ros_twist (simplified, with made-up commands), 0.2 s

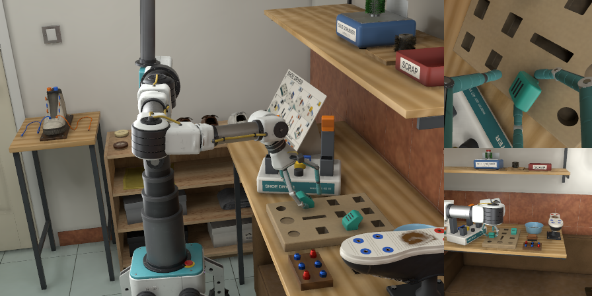R 503 -419 57, 46 4 -88, -88 -8 -47, 60, tips 0 -36 200, 32 18 200, -31 18 200. Base. Camera 203 -1986 888, 2 92 -38, 100 -5 -5

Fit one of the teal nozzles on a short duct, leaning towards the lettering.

twist: {linear: {x: 0.000, y: 0.000, z: 0.000}, angular: {x: 0.00, y: 0.00, z: 0.00}}
gripper: {position: 0.040}
thumb: {thumb_x: 0.000, thumb_y: 0.056, thumb_z: 0.000}
index: {index_x: -0.045, index_y: -0.030, index_z: 0.000}
middle: {middle_x: 0.045, middle_y: -0.030, middle_z: 0.000}
cmd_vel: {linear: {x: 0.000, y: 0.000}, angular: {z: 0.00}}
